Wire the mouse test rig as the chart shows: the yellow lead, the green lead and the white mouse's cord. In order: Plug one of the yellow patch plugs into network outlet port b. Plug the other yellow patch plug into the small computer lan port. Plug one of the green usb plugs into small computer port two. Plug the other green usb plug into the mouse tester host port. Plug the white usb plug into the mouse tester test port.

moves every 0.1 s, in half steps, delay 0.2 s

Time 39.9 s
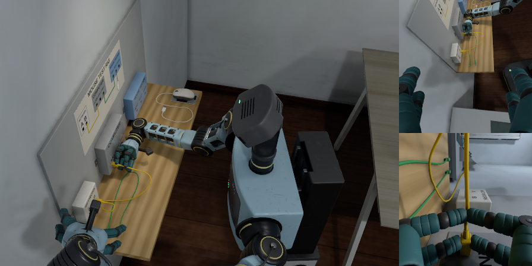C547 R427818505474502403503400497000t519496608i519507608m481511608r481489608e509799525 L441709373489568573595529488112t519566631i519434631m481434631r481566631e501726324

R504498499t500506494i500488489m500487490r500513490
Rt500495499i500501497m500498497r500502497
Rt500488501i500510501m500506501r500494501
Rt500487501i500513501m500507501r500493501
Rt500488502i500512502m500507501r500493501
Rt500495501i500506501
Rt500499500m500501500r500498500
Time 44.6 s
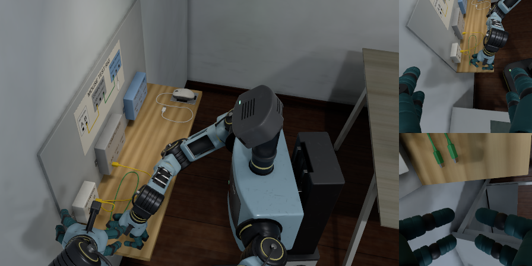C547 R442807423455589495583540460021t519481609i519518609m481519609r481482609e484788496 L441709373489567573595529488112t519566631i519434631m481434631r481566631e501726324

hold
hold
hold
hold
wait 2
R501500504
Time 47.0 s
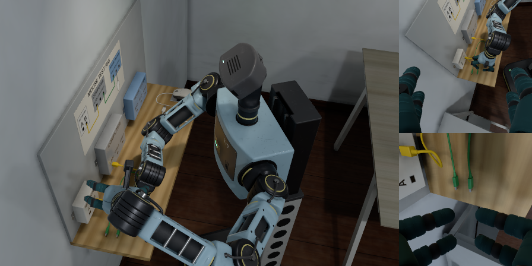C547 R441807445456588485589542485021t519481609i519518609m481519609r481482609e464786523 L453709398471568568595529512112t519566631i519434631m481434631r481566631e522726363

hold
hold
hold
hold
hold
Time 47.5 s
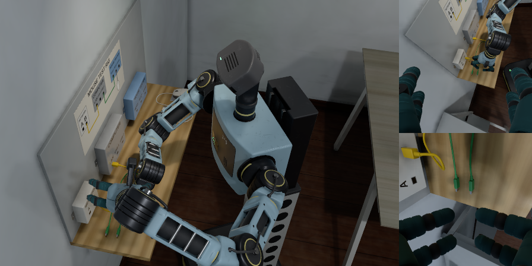C547 R441807445456588484590542487021t519481609i519518609m481519609r481482609e461786526 L454709398469567567595529514112t519566631i519434631m481434631r481566631e524726368

hold
hold
hold
R495524503t500501499i500498499m500498499r500502499
R489550505t500504498i500495497m500494497r500505497
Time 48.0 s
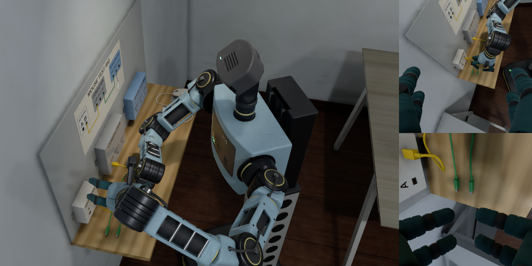C547 R441807446456588484590542487021t519481609i519518609m481519609r481482609e461786526 L454709399470567567595529514112t519566631i519434631m481434631r481566631e524726368

R483570507500502500500t500501499i500498499m500498499r500502499
R482570505t500504498i500494497m500494497r500506497
R488550504t500499502i500502502m500502502r500498502
R495528503
hold
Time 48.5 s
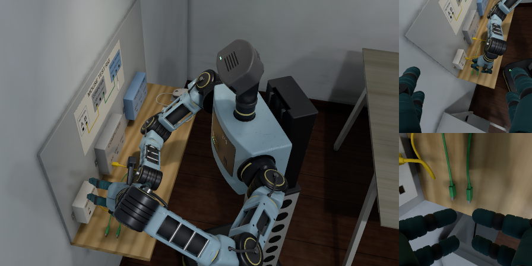C547 R438818446456589485590542486013t519484607i519514607m481514607r481486607e463789529 L454709399470567567595529514112t519566631i519434631m481434631r481566631e524726368

hold
hold
hold
R497506507502500492500
R494516509505500482500
R489528515507498471500
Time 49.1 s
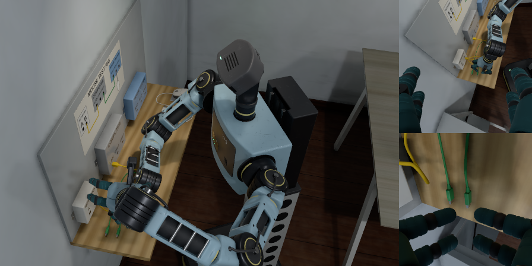C547 R438820446456589485590542486018t519483609i519517609m481517609r481483609e463790529 L454709399470567567595529514112t519566631i519434631m481434631r481566631e524726368

R485534517508498465500
R483540521509498460500
R483542521510498459500
R483540521510498459500
R485538520509498460500
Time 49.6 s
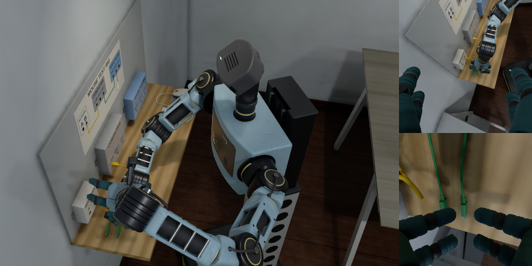C547 R436825449473596488596526488018t519483609i519517609m481517609r481483609e463789529 L454709399470567567595529514112t519566631i519434631m481434631r481566631e524726368

R489538515506500469500
R491538511504500478500
R496534508
R498530504
hold
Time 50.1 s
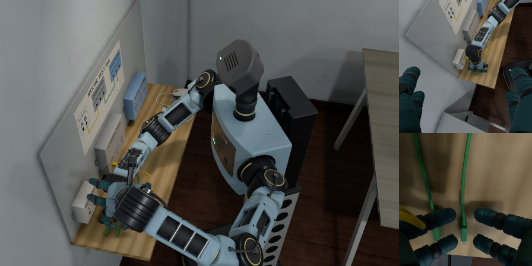C547 R433834452498600494599501490018t519483609i519517609m481517609r481483609e462788526 L454709399470567567595529514112t519566631i519434631m481434631r481566631e524726368

hold
R501504502
hold
hold
hold
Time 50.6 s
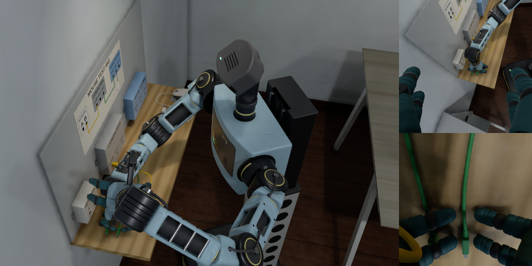C547 R433838452500600495600500490018t519483609i519517609m481517609r481483609e463788526 L454709399469567567595529514112t519566631i519434631m481434631r481566631e524726368

Rt500505500i500495500m500495500r500505501
hold
Rt500505500i500495500m500495500
Rt500505500i500495500m500495500r500505500
Rt500505500i500495500m500495500r500505500
Rt500505500i500495500m500495500r500503500
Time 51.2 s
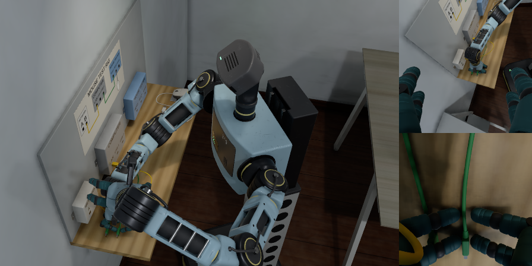C547 R433838452499600495600500490008t519488609i519512609m481512609r481488609e463789526 L454709399470567567595529514112t519566631i519434631m481434631r481566631e524726368

Rt500505500i500495500m500500499r500499500
Rt500506499i500495500m500501499r500499499
Rt500503497i500496496m500495496r500505496
Rt500508492i500488489m500486490r500514490
Rt500513487i500481482m500481484r500519484
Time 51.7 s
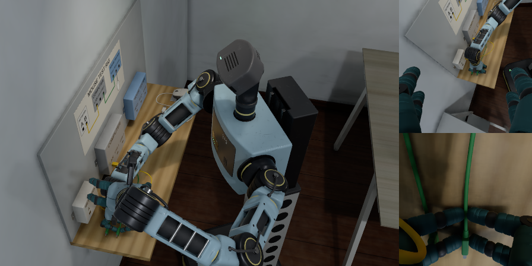C547 R433838452499600495600500490001t519492611i519509611m481511610r481488610e463788526 L454709399470567567595529514112t519566631i519434631m481434631r481566631e524726368

Rt500514487i500480481m500480482r500520482
R502490503i500481482
R504478502r500519483
R504468502
R506464501
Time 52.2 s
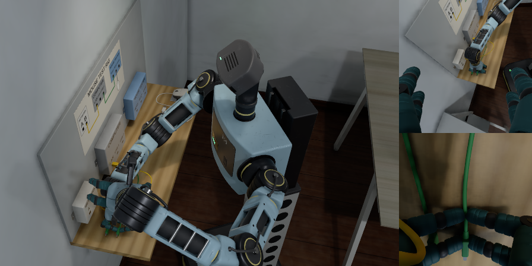C547 R433838452500600495600500490000t519493609i519508608m481509609r481491608e463789526 L454709399470567567595529514112t519566631i519434631m481434631r481566631e524726368

R506468501
hold
hold
hold
hold
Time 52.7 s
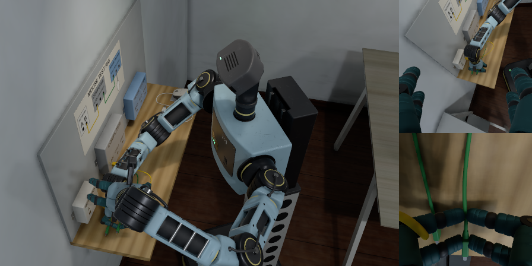C547 R434832452499600494599500490000t519493609i519508608m481509609r481491609e462787526 L454709399470567567595529514112t519566631i519434631m481434631r481566631e524726368

hold
R517492503494502492500
R534484500489506481500
R555476498482510471500
R567470498478512464500
R574468497474514462500
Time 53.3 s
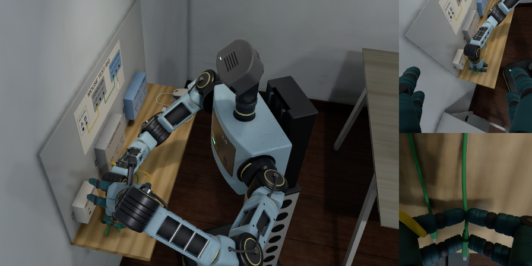C547 R436831452503600492599496489000t519493609i519508608m481509609r481491609e462788527 L454709399470567567595529514112t519566631i519434631m481434631r481566631e524726368

R574466497471514459500
R573464500473514458500
R570462500472516456500
R566460503471518459500t500513489
R562458505471518459500e549540525
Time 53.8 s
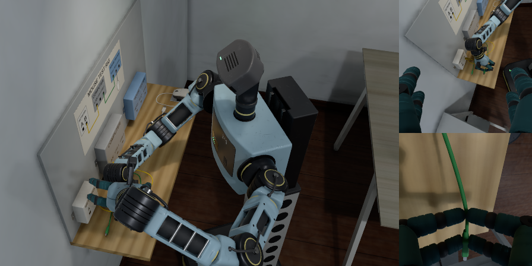C547 R450825451526593475594469483000t519493609i519508608m481509609r481491609e467794532 L454709399470567567595529514112t519566631i519434631m481434631r481566631e524726368

R556458510471520459500
R549458515471520459500
R543460519471522462500
R536462524471524462500
R531464530472526463500
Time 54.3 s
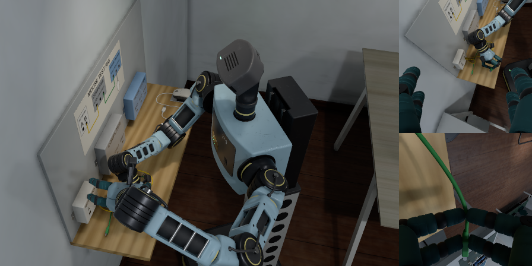C547 R462816451545576453579442481000t519493609i519508608m481509609r481491609e476802537 L454709399470567567595529514112t519566631i519434631m481434631r481566631e524726368

R524466534472528463500
R519468541473528465500
R512474545472530466500
R505478553473532468500
R498484560473532468500e587516542
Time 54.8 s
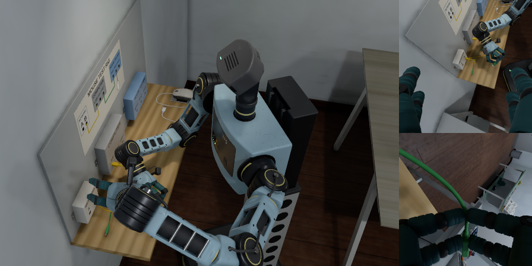C547 R468808457550551430556420481000t519493608i519508608m481509609r481491608e491809547 L454709399470567567595529514112t519566631i519434631m481434631r481566631e524726368

R492490569474534469500
R486496578475536471500
R480502587476538473500
R476508595477540474500
R471516605478540476500i500482483
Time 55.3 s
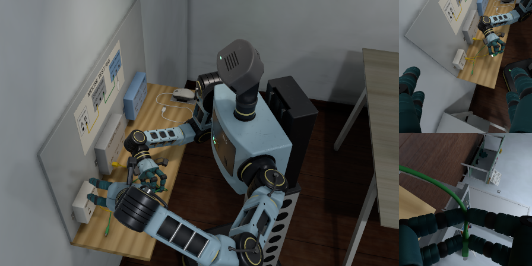C547 R467805469540528412535407486000t519493608i519508608m481509609r481491608e509811556 L454709399470567567595529514112t519566631i519434631m481434631r481566631e524726368

R467522613480542478500t500510492i500484485e588486524
R464528623481544479500e580484517
R462532631482544481500e572482513
R462536638486544483500e560482512
R462536641488542486500
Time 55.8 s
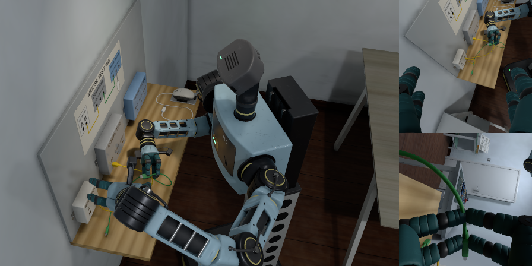C547 R461807487519511402518402492000t519495607i519506607m481509609r481491609e524809561 L454709399470567567595529514112t519566631i519434631m481434631r481566631e524726368

R463536643489542488500
R463534643492540491500
R466532636493538493500
R468528625494534495500
R467520596497526495500
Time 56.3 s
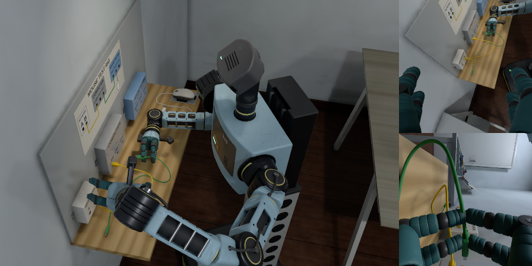C547 R452814514491502400506400497000t519495607i519506607m481509609r481491609e533806564 L454709399470567567595529514112t519566631i519434631m481434631r481566631e524726368

R467512564498518497500
R475506534
hold
hold
hold
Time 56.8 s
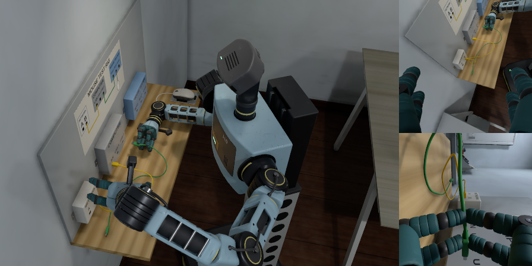C547 R445817532475500403503400499000t519495607i519506607m481509609r481491609e532805566 L454709399470567567595529514112t519566631i519434631m481434631r481566631e524726368

hold
hold
R488500504
R475500505
R464502508
R462502509
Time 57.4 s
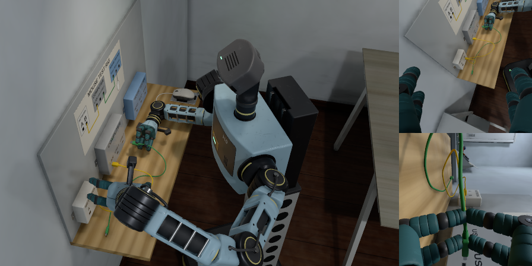C547 R444818533474500403503400499000t519495607i519506607m481509609r481491609e531805566 L454709399470567567595529514112t519566631i519434631m481434631r481566631e524726368

R470500506
R481500504
R488500501
R492498498
R493498497
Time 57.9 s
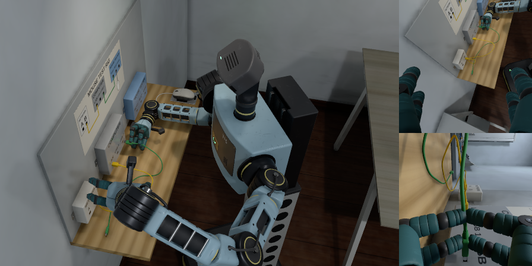C547 R437818534474500403503400499000t519495607i519506607m481509609r481491609e525806567 L454709399470567567595529514112t519566631i519434631m481434631r481566631e524726368

R494498499
R494500499
R494500499
R492500498
R490500502
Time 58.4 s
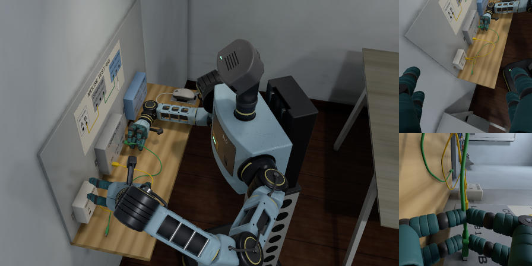C547 R436818533474500403503400499000t519495607i519506607m481509609r481491608e523807567 L454709399470567567595529514112t519566631i519434631m481434631r481566631e524726368

R486498505
R482498505
R480498506
R477500506
hold
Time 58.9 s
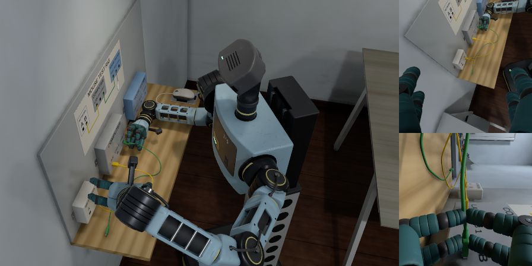C547 R435818534474500403503400499000t519495607i519506607m481509609r481491608e522807567 L455709399469567567595529514112t519566631i519434631m481434631r481566631e524726368

hold
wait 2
R491500501
R497500499
R502500499
R506500498
